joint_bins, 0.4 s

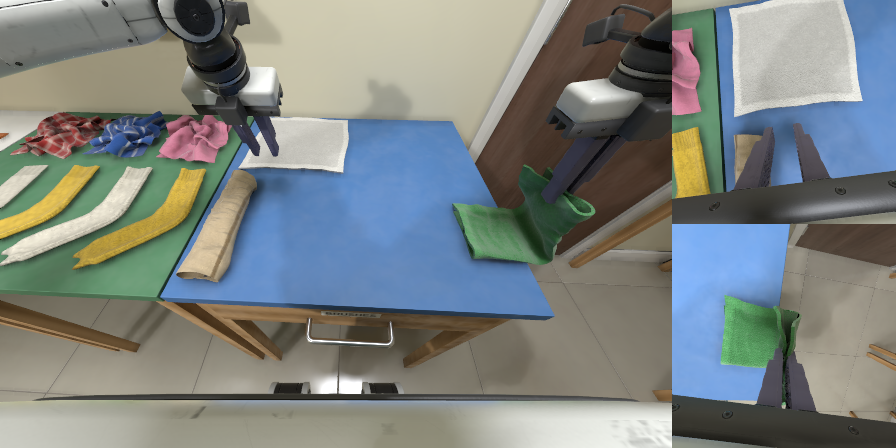R joints 117 63 -99 106 -80 107 45, 417 -360 917, -1 -16 -99, -5 -99 16, 5. L joints 107 35 -94 96 85 -82 59, 566 149 902, 38 -2 -93, -4 -100 0, 29. Torso joints 216. Base. Head 0 52. Camera 146 0 1179, 62 0 -78, 0 -100 0

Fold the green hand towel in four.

127 119 126 130 125 131 137 8 128 128 128 128 128 128 128 57 128 128 128 128 128 128
